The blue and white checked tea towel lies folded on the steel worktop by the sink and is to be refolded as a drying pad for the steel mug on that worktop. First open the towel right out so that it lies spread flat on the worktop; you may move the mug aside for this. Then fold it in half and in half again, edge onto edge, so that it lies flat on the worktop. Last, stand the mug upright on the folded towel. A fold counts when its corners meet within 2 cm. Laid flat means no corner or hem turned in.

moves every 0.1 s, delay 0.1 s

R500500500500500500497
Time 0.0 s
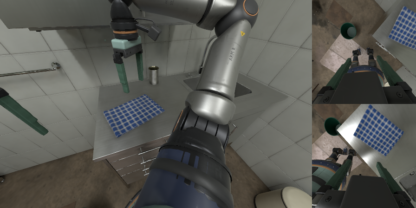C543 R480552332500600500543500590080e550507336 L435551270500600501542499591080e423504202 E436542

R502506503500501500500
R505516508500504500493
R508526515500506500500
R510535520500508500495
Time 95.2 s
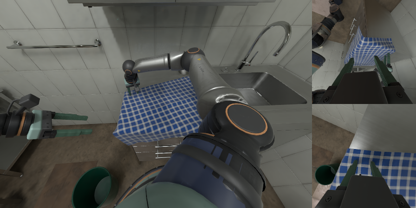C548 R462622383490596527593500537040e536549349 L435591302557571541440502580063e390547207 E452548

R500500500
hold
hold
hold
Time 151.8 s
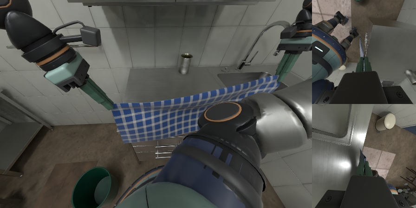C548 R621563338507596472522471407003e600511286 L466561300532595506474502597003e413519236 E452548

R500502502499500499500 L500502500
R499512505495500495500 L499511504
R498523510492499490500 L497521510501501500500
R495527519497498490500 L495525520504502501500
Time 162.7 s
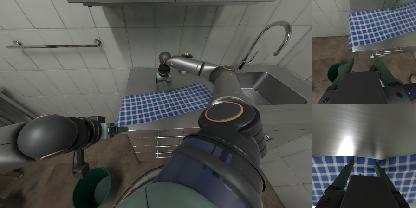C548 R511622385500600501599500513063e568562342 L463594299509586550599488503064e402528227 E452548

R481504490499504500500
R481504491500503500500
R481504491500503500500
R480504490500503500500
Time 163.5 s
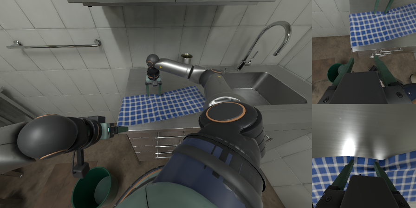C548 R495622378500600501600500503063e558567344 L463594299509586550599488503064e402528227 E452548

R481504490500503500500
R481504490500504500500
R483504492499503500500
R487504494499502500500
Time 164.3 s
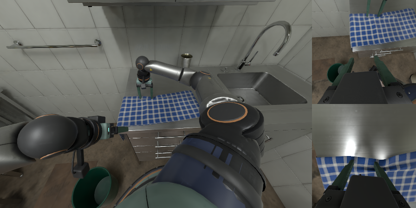C548 R484622372500600501600500495063e549570346 L463594299509586550599488503064e402528227 E452548

hold
hold
hold
hold
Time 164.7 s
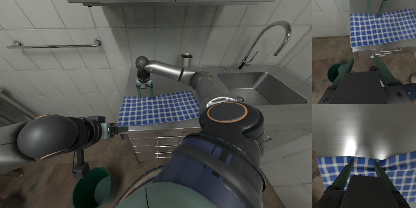C548 R484622372500600501600500495063e549570346 L463594299509586550599488503064e402528227 E452548

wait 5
R499503500
R496504501500498500500
R492504502500497500500
R488504502500496500500
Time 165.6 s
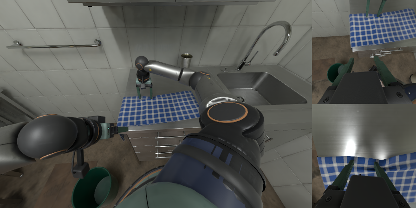C548 R483622373500600501600500497063e549570346 L462594299509586550599488503064e402528227 E452548

R487503503500495500500
R487503504500494500500
R486504505500495500500
R485504504500495500500
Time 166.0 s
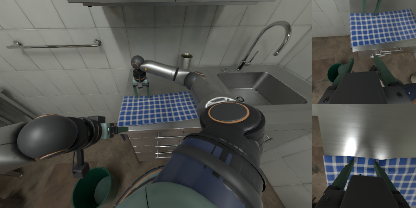C548 R478623374500600500600500504063e543571346 L463594299509586550599488503064e402528227 E452548

R487504503500495500500
R490504503500496500500
R493504502
R497503501500499500500
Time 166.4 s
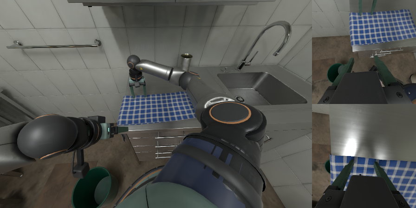C548 R473623375500600500599500510063e538571346 L463594299509586550599488503064e402528227 E452548

hold
hold
hold
hold
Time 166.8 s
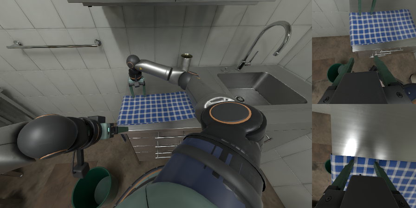C548 R472623375500600500599500511063e537571346 L463594299509586550599488503064e402528227 E452548

hold
hold
hold
hold
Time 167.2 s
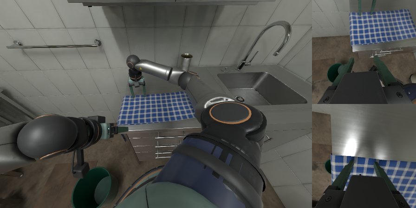C548 R472623375500600500599500511063e537571346 L463594299509586550599488503064e402528227 E452548

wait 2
R500504500
hold
R502504500
R504504501
R507504501
R508504501
R508504501
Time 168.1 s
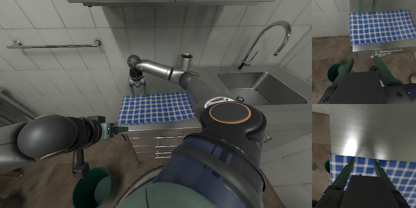C548 R474623375500600500599500511063e538571347 L463594299509586550599488503064e402528227 E452548

R507504500
R506504500
R505504500
hold
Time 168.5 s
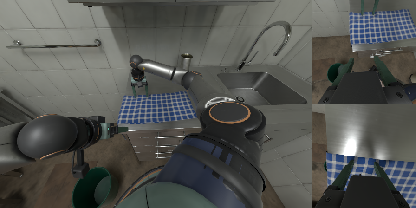C548 R476623376500600501599500511063e541571347 L463594299509586550599488503064e402528227 E452548

hold
hold
hold
hold
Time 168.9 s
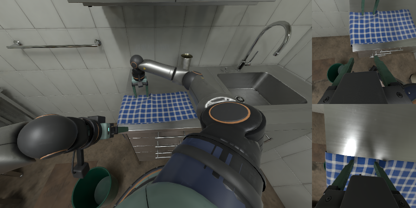C548 R477623376500600501599500511063e541571346 L463594299509586550599488503064e402528227 E452548

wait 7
R499505500
R497504500
R494504500
R491504500
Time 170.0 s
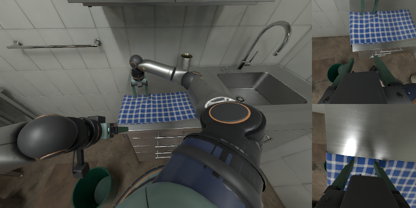C548 R476623376500600500599500511063e540571347 L463594299509586550599488503064e402528227 E452548

R490504500
R490504500
R492504500
R494504500
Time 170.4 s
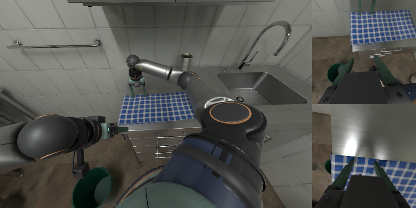C548 R472623376500600500599500511063e537571347 L463594299509586550599488503064e402528227 E452548

hold
hold
R499504500
hold
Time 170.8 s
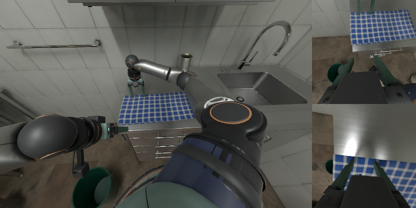C548 R471623376500600500599500511063e535571346 L463594299509586550599488503064e402528227 E452548

hold
hold
hold
L501502502
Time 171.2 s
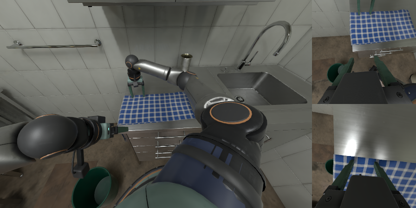C548 R471623376500600500599500511063e535571346 L463594299509586550599488503064e402528227 E452548

L504508510503498502500
L509516520507495504497
L513524529509493505500
L516529536511492506500
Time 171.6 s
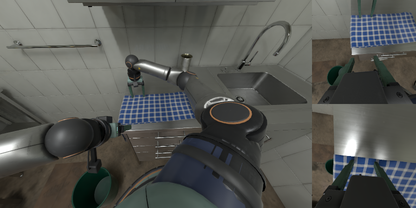C548 R471623376500600500599500511063e535571347 L465599305503583556599491507061e405529232 E452548

L518530537512492506500
L517527534512492506500
L513521527510494505500
L509514518507496503497
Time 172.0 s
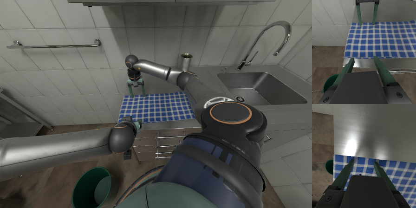C548 R471623376500600500599500511063e535571346 L472612320489572568598499518061e418540248 E452548

L504508509
hold
hold
hold
L500500501
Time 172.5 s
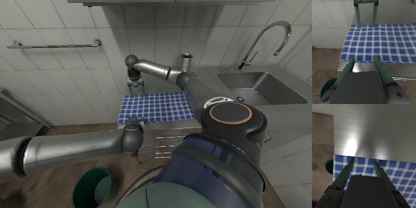C548 R471623376500600500599500511063e535571346 L474614323486569571598500520058e424545252 E452548

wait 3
L499506503e504499502
L499512505e505505503
L499514505e502513502
L500512504499500500500e500514501
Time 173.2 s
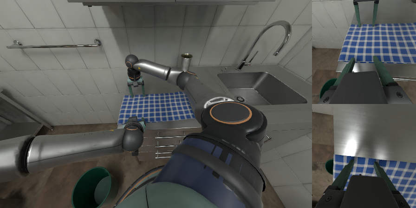C548 R471622376500600500599500511063e535571346 L474617324485569571598500520058e424546253 E452548

L500507503
hold
L500500501
hold
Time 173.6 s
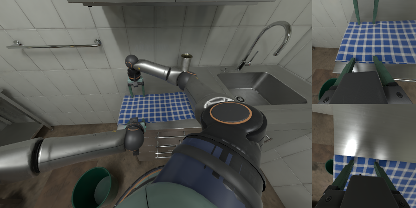C548 R471623376500600500599500511063e535571346 L474620325485570570598500520058e425550253 E452548

hold
L500501500
L500502500
L500503501e500505500
L499503501e497509498
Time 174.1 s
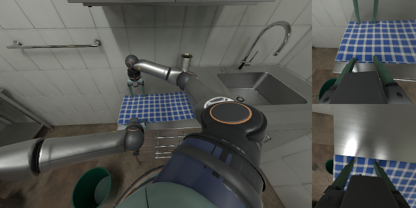C548 R471623376500600500599500511063e535571346 L474620325485570570598500520058e425550253 E452548

L499502500e497510498
L499503500e498511498
hold
L499502501
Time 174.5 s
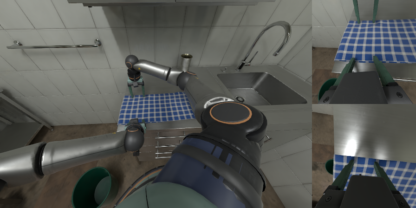C548 R471623376500600500599500511063e535571346 L474622325485570570598500520058e424555252 E452548

L500503500
L500503501
R500501501 L500500501
L500500500
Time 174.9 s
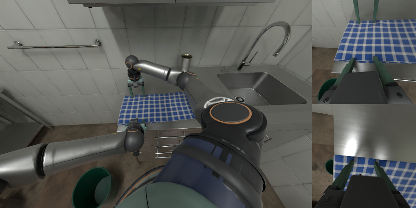C548 R471623376500600500599500511063e535571346 L474622325486569571598500520058e424556252 E452548

R500501500
hold
hold
hold
L500499500500500499500
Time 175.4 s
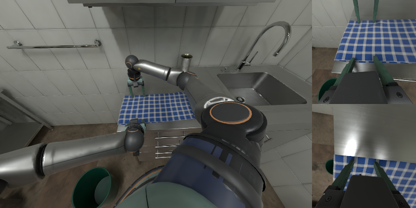C548 R471623376500600500599500511063e535571346 L474622325485570570598500520058e424555252 E452548

L500498501
L500499501501500499500
hold
L500502500
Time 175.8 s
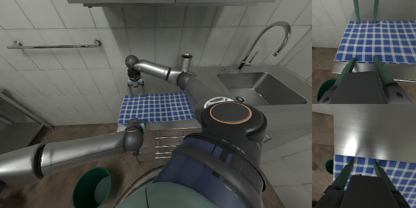C548 R471623376500600500599500511063e535571346 L474622325486569571598498520058e423555252 E452548

L500502501
L500502501
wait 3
L500502500
hold
hold
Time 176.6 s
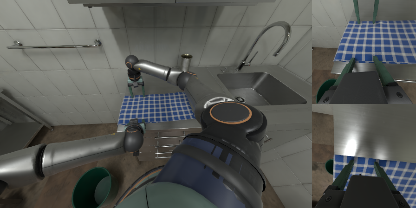C548 R471623376500600500599500511063e535571346 L474622326486569571598499520058e423556252 E452548

L500503500
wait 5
L500503500499500499506
L502503500
L502503500499500500506
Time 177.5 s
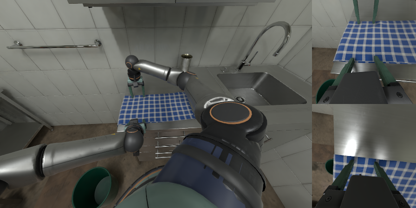C548 R471623376500600500599500511063e535571346 L474622326487569571598498520063e423556252 E452548

L503503501
L502503501499499499505
L503502500
L502503500
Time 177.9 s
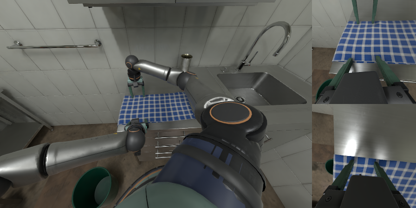C548 R471623376500600500599500511063e535571346 L475622326486569571598499521073e424556252 E452548

hold
hold
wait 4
L501503500499501500500
hold
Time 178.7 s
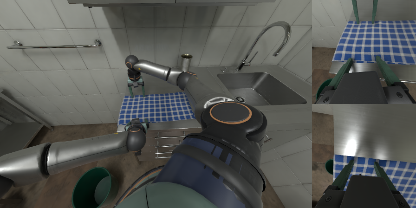C548 R471623376500600500599500511063e535571346 L475622326486569571598499521073e425557253 E452548

hold
L502503500500500500504
L503503500
L503503500499500500507
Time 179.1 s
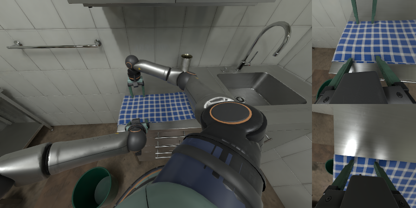C548 R471623376500600500599500511063e535571346 L476622326485569571598500520076e425556253 E452548

L503503500
L503503500
hold
hold
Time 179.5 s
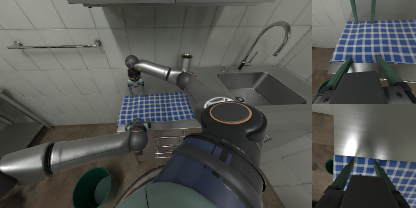C548 R471623376500600500599500511063e535571346 L476622326485569571598500521080e426557253 E452548

hold
hold
hold
hold
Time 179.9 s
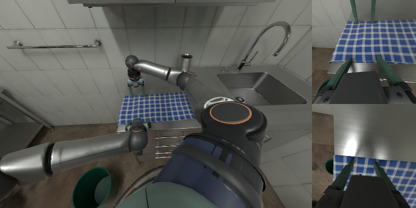C548 R471623376500600500599500511063e535571346 L476622326485569571598500521080e426557253 E452548

hold
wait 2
L500498501499501500497
L499495502496502499490
L497496505492504499500
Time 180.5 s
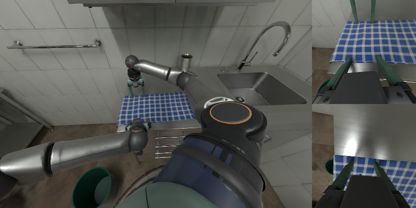C548 R471623376500600500599500511063e535571346 L477622326486569571598500520079e426556253 E452548

L496498506489507499494
L496498506489507498500
L497499505492505498500
L499500503496503499500
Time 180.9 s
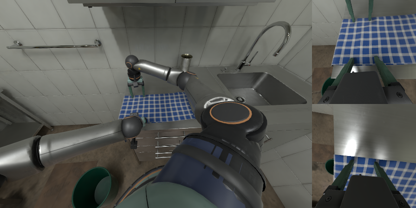C548 R471623376500600500599500511063e535571346 L475621328493579561599500512064e424553252 E452548

hold
hold
hold
hold
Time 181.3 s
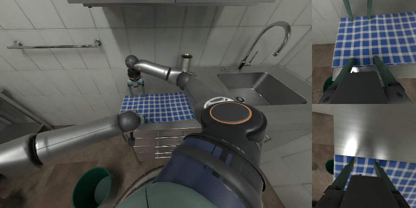C548 R471623376500600500599500511063e535571346 L475621329495581558600499509064e424552252 E452548

hold
L500500500
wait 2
L497499498502496501497
L494499496505492501494
L492499494507489501500
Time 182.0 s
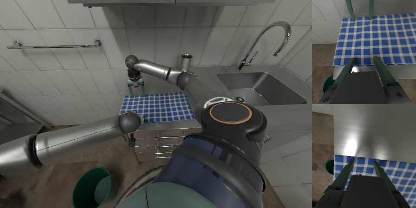C548 R471623376500600500599500511063e535571346 L474620328492580560599500513058e424552252 E452548

L491499494508488502500e502502501
L494500496507491501500e502502501
L497501498505495501500e502502501
hold
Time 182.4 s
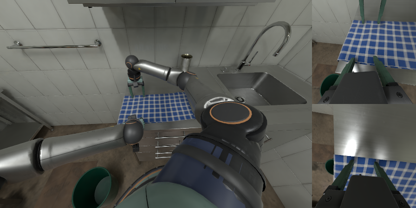C548 R471623376500600500599500511063e535571346 L471620326482573566596499528058e424553252 E452548

L499501500500499500500
hold
L500500500
hold
L500501500
L500502500
